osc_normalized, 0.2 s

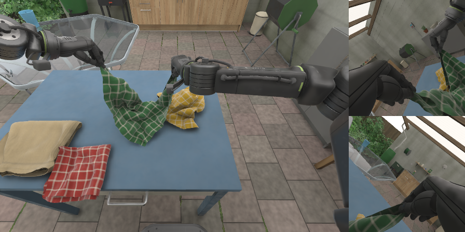R 594 1 1021, 48 17 -86, 81 28 51, 0, tips 15 39 105, 15 47 107, 3 36 105, -11 39 102, -23 40 92. L 558 230 1082, 28 -28 -92, -65 65 -40, 0, tips 12 -39 105, 20 -41 105, 4 -41 107, -11 -38 102, -23 -39 92. Base. Head 0 50. Camera 131 1 1344, 64 0 -77, 0 -100 0

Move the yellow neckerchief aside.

[-0.010, 0.017, -0.030, -0.007, 0.007, 0.007, 0.99, 0.000, 0.000, 0.000, 0.000, 0.000, 0.000, 0.000, 0.000, 0.000, 0.000, 0.000, 0.000, 0.000, 0.000, 0.000, 0.005, 0.011, 0.031, 0.012, 0.007, 0.008, 1.00, 0.000, 0.000, 0.000, 0.000, 0.000, 0.000, 0.000, 0.000, 0.000, 0.000, 0.000, 0.000, 0.000, 0.000, 0.000, 0.000, 0.000, 0.000, 0.000, 0.000]
